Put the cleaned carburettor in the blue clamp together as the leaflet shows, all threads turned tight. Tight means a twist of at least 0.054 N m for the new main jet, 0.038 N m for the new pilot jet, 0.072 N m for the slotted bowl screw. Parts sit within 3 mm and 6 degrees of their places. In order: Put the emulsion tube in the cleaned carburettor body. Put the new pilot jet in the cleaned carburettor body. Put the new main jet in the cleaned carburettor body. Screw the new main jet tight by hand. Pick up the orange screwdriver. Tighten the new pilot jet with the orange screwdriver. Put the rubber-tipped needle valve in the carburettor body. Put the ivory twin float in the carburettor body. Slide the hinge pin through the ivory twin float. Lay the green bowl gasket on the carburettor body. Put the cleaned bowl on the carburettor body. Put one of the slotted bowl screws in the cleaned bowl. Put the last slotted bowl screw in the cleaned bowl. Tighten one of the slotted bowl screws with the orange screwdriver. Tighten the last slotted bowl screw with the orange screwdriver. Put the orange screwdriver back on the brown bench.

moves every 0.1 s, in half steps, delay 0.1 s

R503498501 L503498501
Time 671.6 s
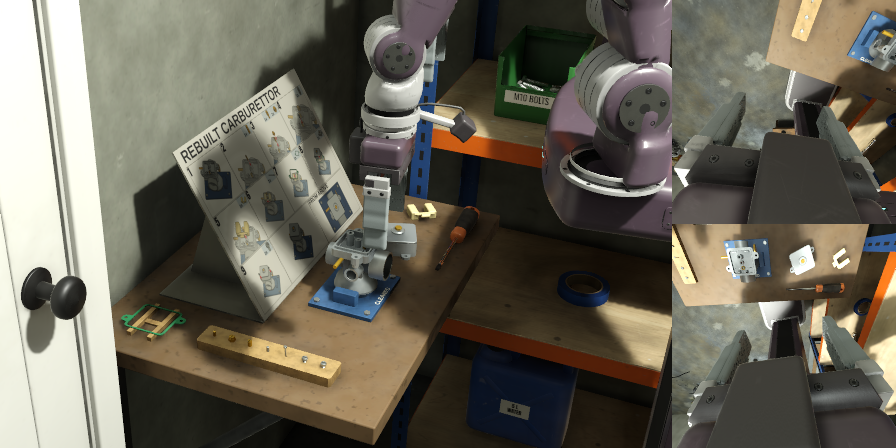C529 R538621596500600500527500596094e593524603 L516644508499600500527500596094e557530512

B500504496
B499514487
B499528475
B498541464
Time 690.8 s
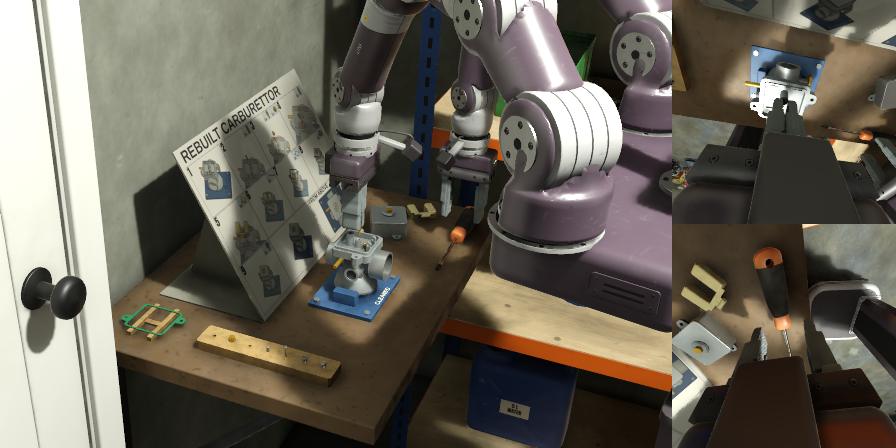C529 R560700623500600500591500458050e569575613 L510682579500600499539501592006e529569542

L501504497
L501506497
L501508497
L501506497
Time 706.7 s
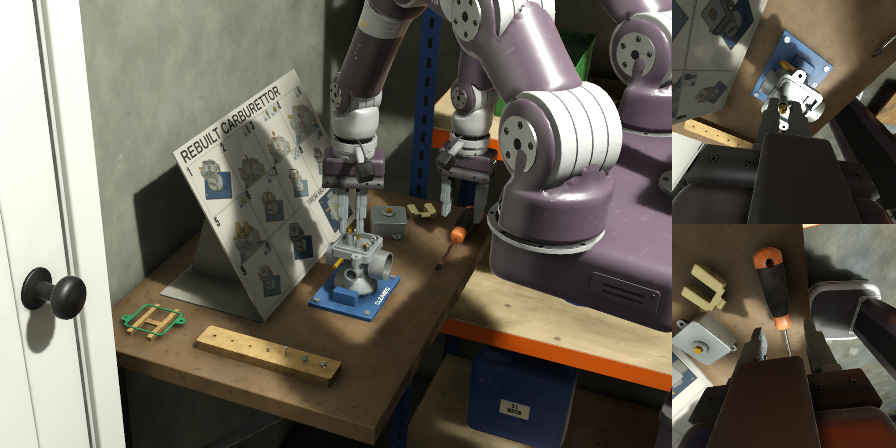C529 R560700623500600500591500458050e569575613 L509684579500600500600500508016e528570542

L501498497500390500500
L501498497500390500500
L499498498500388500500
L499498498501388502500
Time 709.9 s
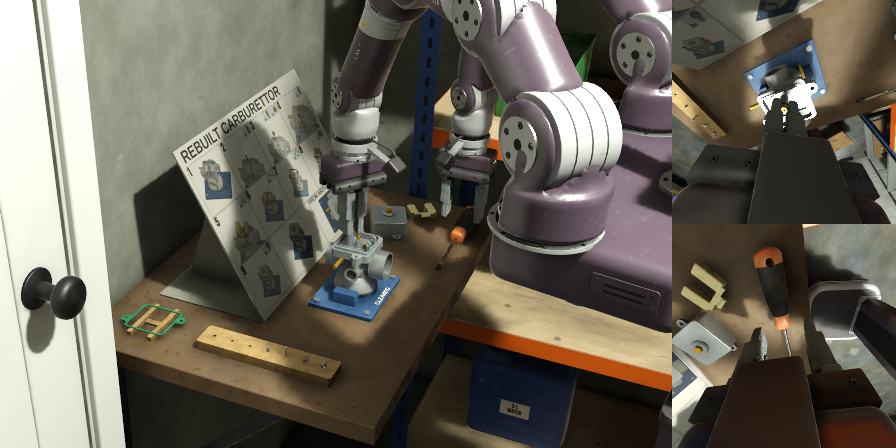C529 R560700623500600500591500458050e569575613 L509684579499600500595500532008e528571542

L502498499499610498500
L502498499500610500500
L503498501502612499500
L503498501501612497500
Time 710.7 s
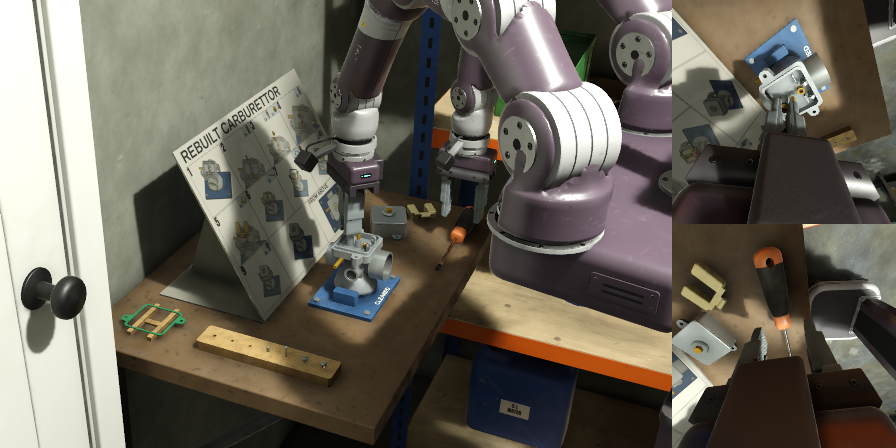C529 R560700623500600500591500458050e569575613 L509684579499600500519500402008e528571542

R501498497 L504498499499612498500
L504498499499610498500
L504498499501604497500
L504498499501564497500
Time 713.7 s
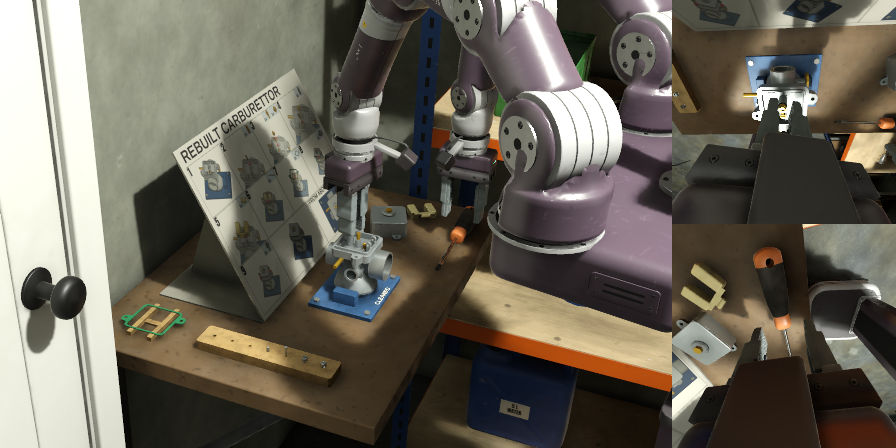C529 R560700623500600500591500458050e569575613 L509684579500600500549500587016e528571542

L501498497500390500500
L501498497500390500500
L501498497501388502500
L501498497501388502500
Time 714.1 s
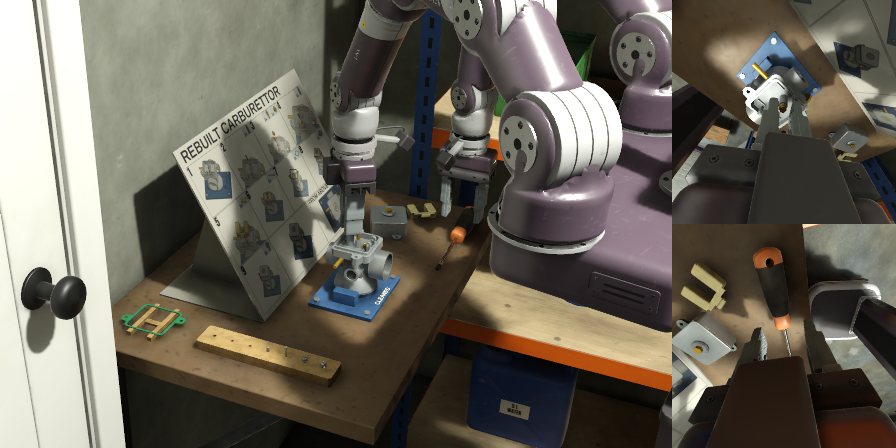C529 R560700623500600500591500458050e569575613 L509684579500600500467500594016e528571542

L500498496501388502500
L499498496501388502500
L499498498501388502500
L501500497500398500484
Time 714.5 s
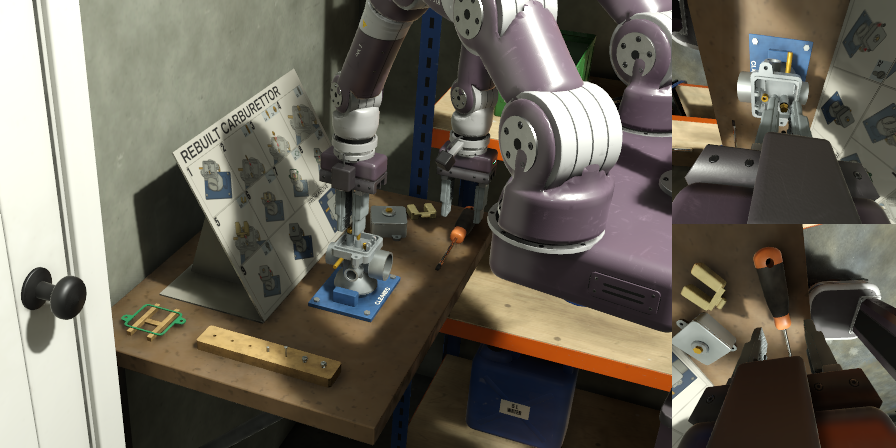C529 R560700623500600500591500458050e569575613 L509684579500600500404500526016e528571542

L503500497500436500500
hold
L503498497500498500500
L503498497500508500500
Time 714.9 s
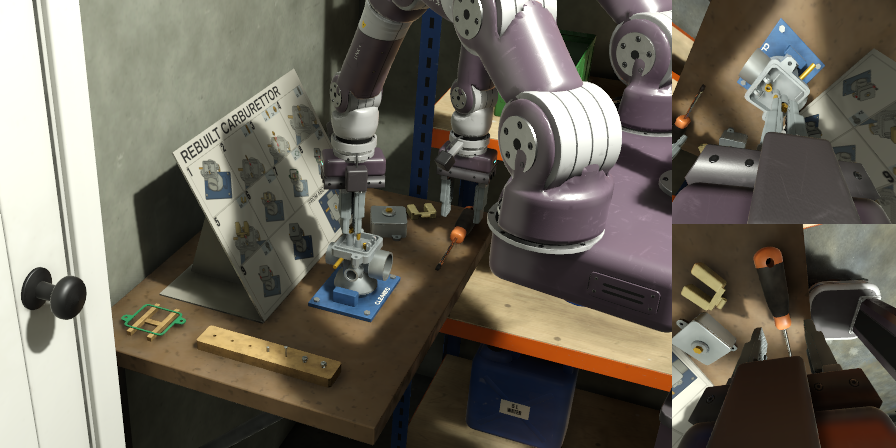C529 R560700623500600500591500458050e569575613 L509684579500600500401500487008e528571542

L503498497500548500500
L501498497500592500500
L501498497499610498500
L501498497499612498500
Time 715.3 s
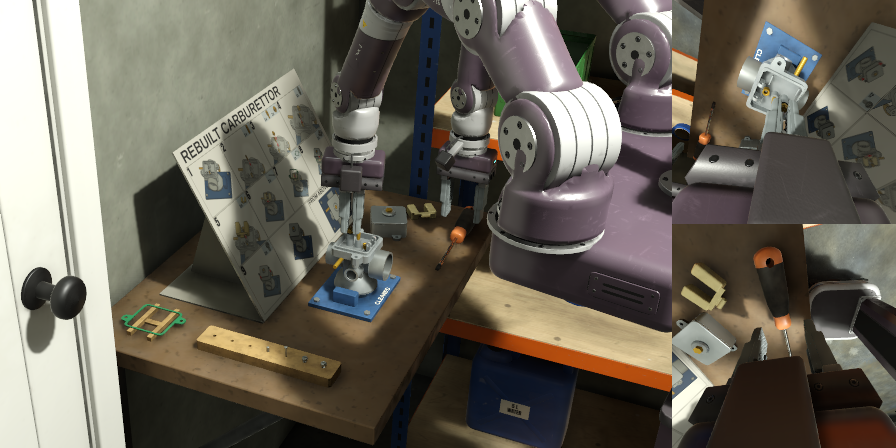C529 R560700623500600500591500458050e569575613 L509684579499600500403499523008e529571542

L501498497501610497500
L501498497501612497500
L499498498499612498500
L499498498500610500500
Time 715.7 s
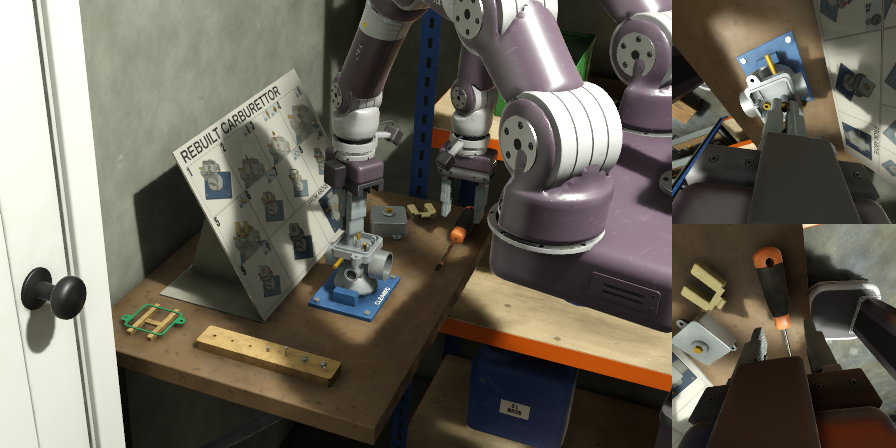C529 R560700623500600500591500458050e569575613 L509684579500600500464500593008e528571542

L499498498500612500500
L500498500500612500500
L500498500499612498500
L500498500499610498500
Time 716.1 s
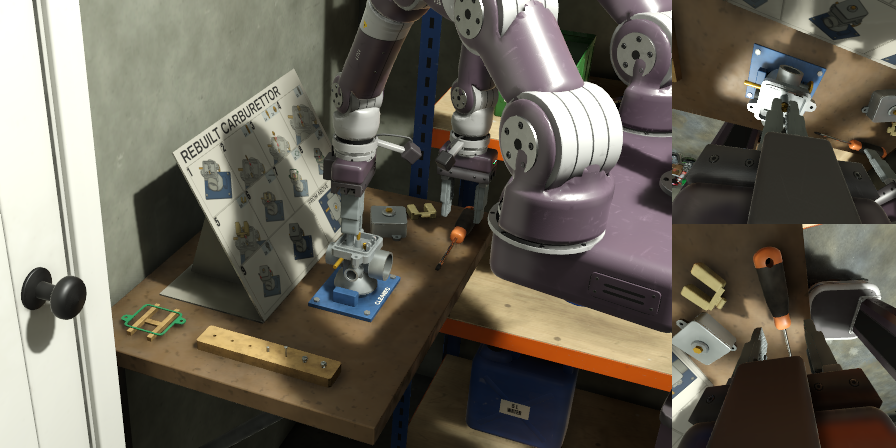C529 R560700623500600500591500458050e569575613 L509684579499600500547500588008e529571542

L500498500502612499500
L500498500502612499500
L501498502502612499500
L503498501502612499500
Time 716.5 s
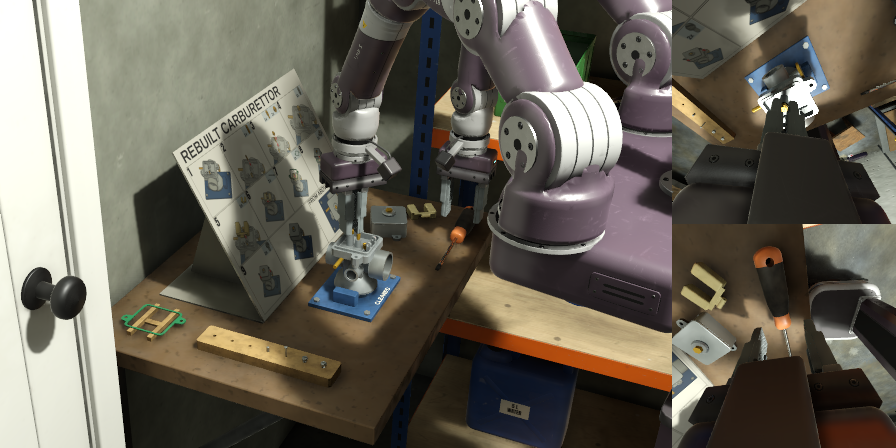C529 R560700623500600500591500458050e569575613 L509684579500600500597500522008e528571541

L503498501499612498500
L503498501499610498500
L503498501502610499500
L503498501502612499500
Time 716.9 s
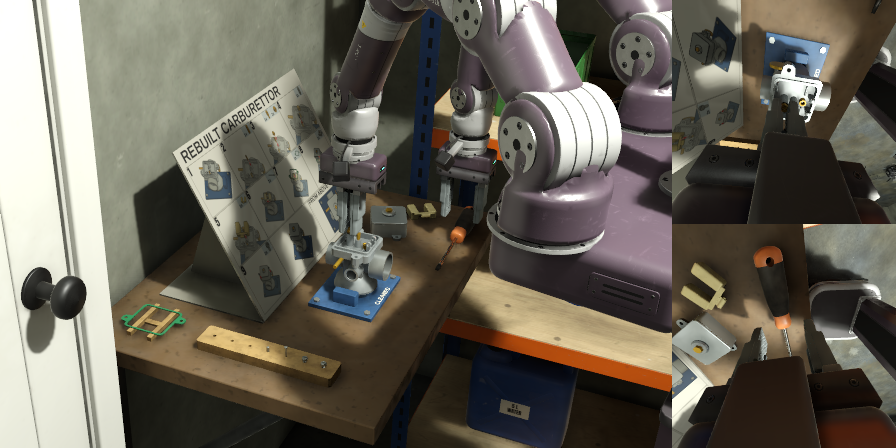C529 R560700623500600500591500458050e569575613 L509684579500600499586500450008e528571542

L504498500501612497500
L504498500501612497500
L504498499501612497500
L504498499499612498500
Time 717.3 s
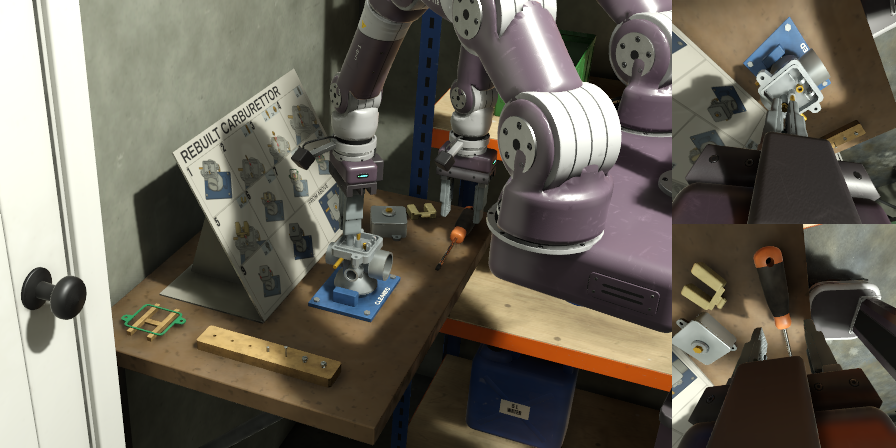C529 R560700623500600500591500458050e569575613 L509684579499600500508500400008e528571541

L504498499499612498500
L504498499499604498500
L504498499501562497500
L503498497502520499500
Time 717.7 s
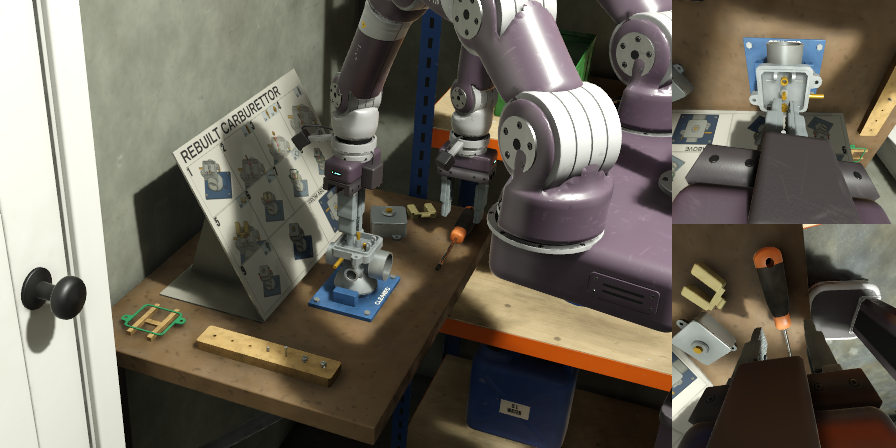C529 R560700623500600500591500458050e569575613 L509684579499600500439499421008e528571542

hold
hold
L503498497499500498510
L503498497499500498508
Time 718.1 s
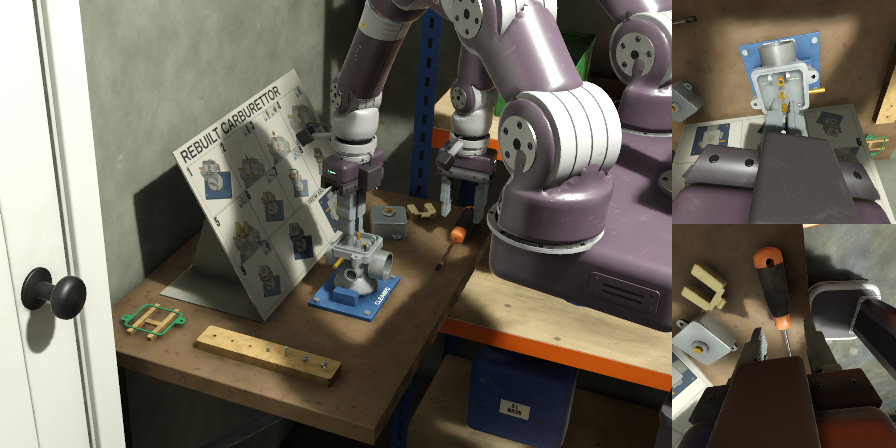C529 R560700623500600500591500458050e569575613 L509684579499600500432500427008e528571541

L501498497500490500500
L501498497500450500500
L501498497501406502500
L501498497501388502500
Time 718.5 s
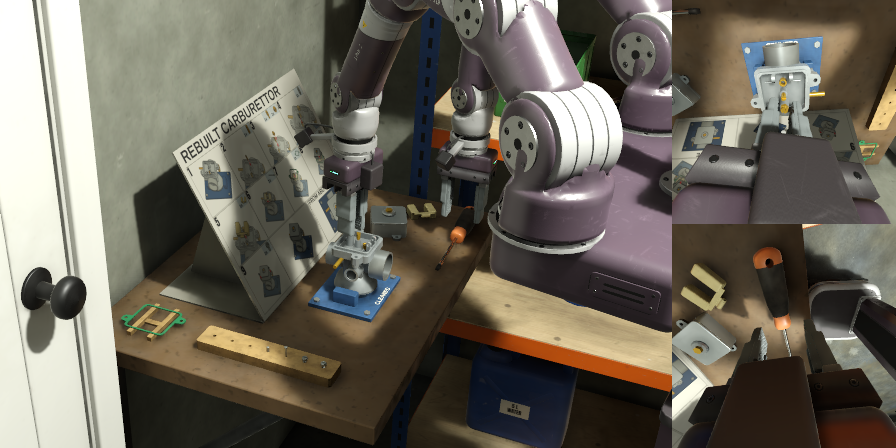C529 R560700623500600500591500458050e569575613 L509684579500600500445500416016e528571542

L501498497500386500500
L501498497500384500500
L500498496501384502500
L501498497501384502500
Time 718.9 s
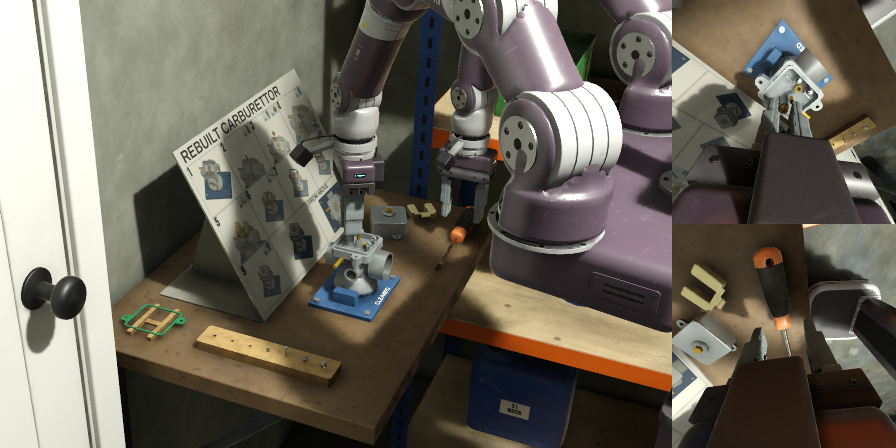C529 R560700623500600500591500458050e569575613 L509684579500600500539500408016e529571541

L501498497500384500500
L501498497500384500500
L499498498500386500500
L501498497500384500500
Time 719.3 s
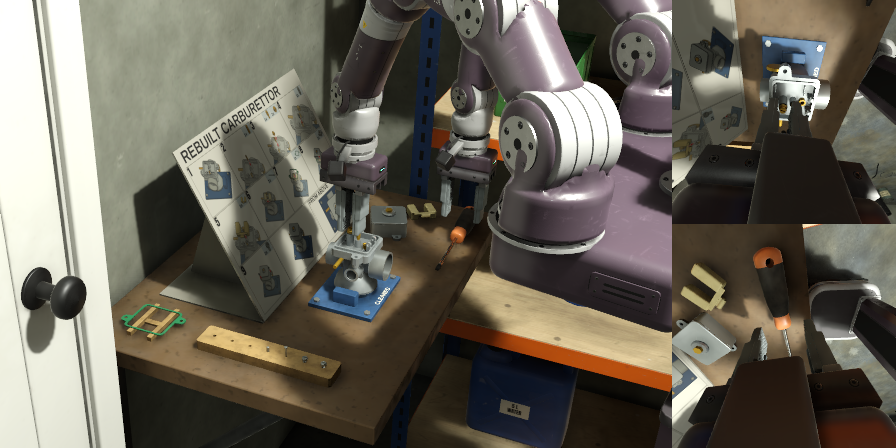C529 R560700623500600500591500458050e569575613 L509684579500600500596500472016e528571541

L501498497501384502500
L501498497501384502500
L501498497500384500500
L499498498500386500500
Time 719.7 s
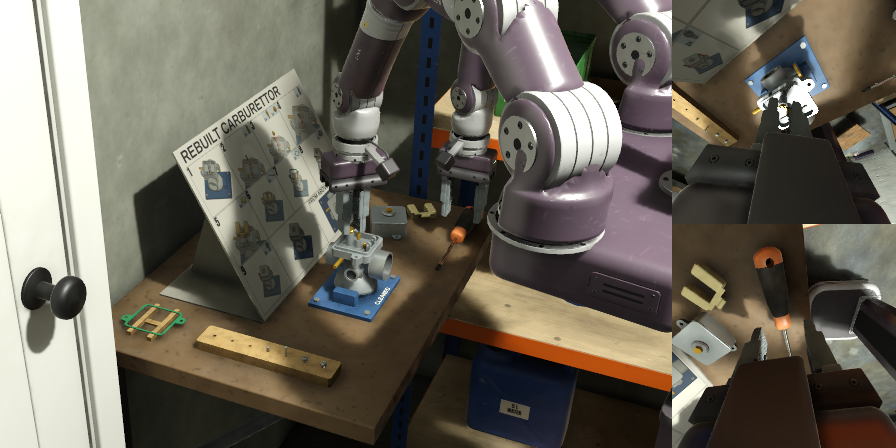C529 R560700623500600500591500458050e569575613 L509684579500600500582500557016e529571541

L499498498500386500500
L501500497501384502500
L501500497501384502500
L501498497500386500500
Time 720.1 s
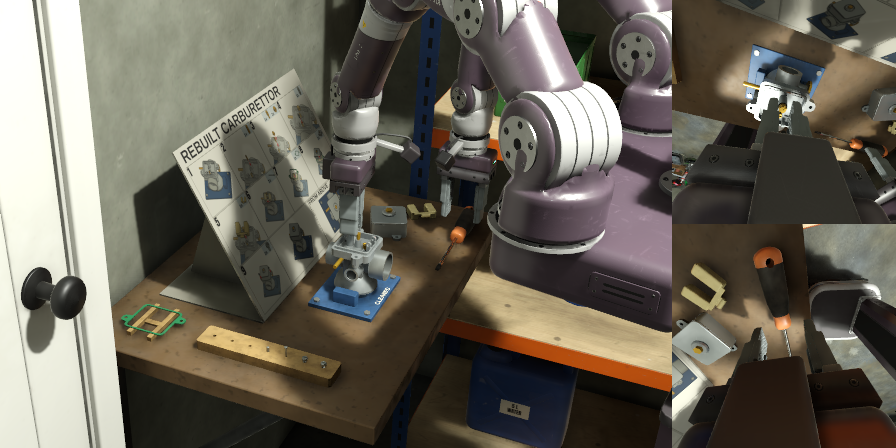C529 R560700623500600500591500458050e569575613 L509684579499600500508500600016e529571541

L501496497500384500500
L499498498501384502500
L499498498501392502484
L500498496501434502500
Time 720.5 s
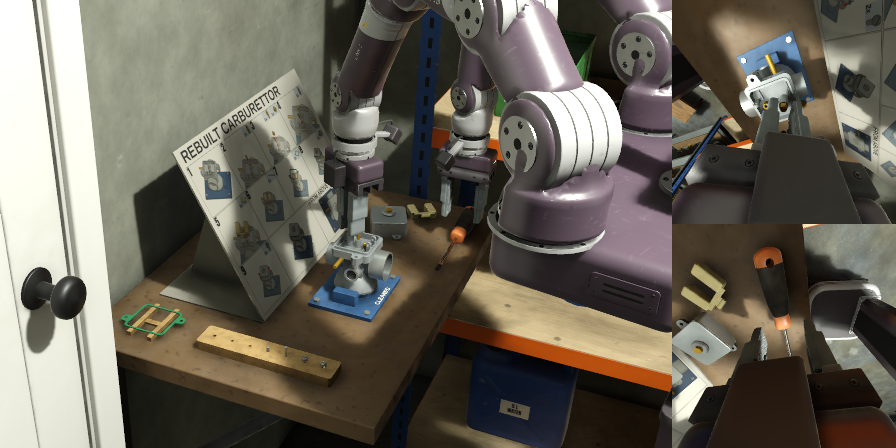C529 R560700623500600500591500458050e569575613 L509684579500600500435500576016e529571541

hold
hold
L501498497500508500500
L499498498500550500500
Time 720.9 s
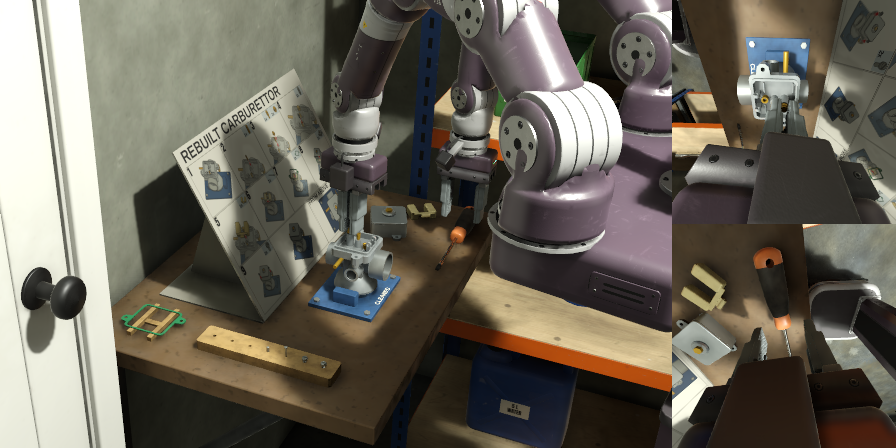C529 R560700623500600500591500458050e569575613 L509684579500600500416500554009e529571541

L501500497500594500500
L501500497499612498500
L499500498499616498500
L499500498501616497500
